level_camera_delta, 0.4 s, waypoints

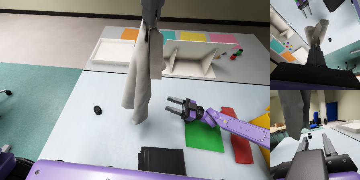R 168 517 288, -95 -11 30, 30 0 95, 45. L 31 104 256, 2 98 17, -82 12 -56, 3. Base. Head 6 54. Camera 684, 0 81 58, 100 0 0

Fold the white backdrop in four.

R498502498500497500497 L500500512501518503503 B500500500
